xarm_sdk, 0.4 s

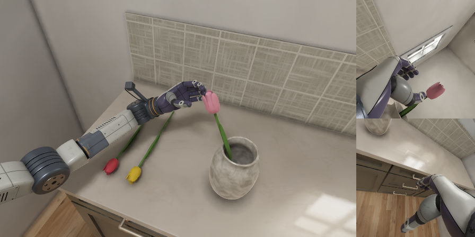R 381 -409 209, 0 0 -100, 100 0 0, 96, tips 15 -12 123, 21 106 124, 4 106 125, -13 107 122, -28 104 102. L 757 115 301, -8 -91 41, -96 -5 -29, 45, tips 15 -16 124, 21 -77 125, 4 -77 125, -12 -77 122, -28 -79 109. Base. Camera 371 -203 710, 50 50 -71, 72 -69 3
right.set_servo_cartesian([381.2, -409.3, 209.3, 180.0, 0.0, 90.0])
right.set_gripper_position(850)
right.move_thumb(14.9, -12.0, 123.1)
right.move_index(21.1, 105.6, 124.2)
right.move_middle(3.9, 106.3, 125.3)
right.move_ring(-12.5, 106.7, 121.6)
right.move_little(-28.1, 104.4, 102.2)
left.set_servo_cartesian([756.9, 115.2, 300.6, -34.9, -59.8, 124.1])
left.set_gripper_position(401)
left.move_thumb(15.3, -16.3, 124.2)
left.move_index(20.7, -76.6, 125.4)
left.move_middle(4.1, -76.7, 125.2)
left.move_ring(-12.5, -77.2, 121.5)
left.move_little(-27.7, -78.9, 108.7)
base.move(0.0, 0.0, 0.0)

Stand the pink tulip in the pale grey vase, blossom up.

right.set_servo_cartesian([381.2, -409.7, 209.2, 180.0, 0.0, 90.0])
left.set_servo_cartesian([757.8, 123.8, 302.3, -34.9, -59.8, 124.1])
left.set_gripper_position(399)
left.move_thumb(15.3, -16.5, 124.3)
left.move_index(21.2, -77.1, 124.7)
left.move_middle(4.1, -76.7, 125.1)
left.move_ring(-12.5, -77.4, 121.6)
left.move_little(-27.6, -79.0, 108.7)
base.move(0.0, -0.1, 0.0)
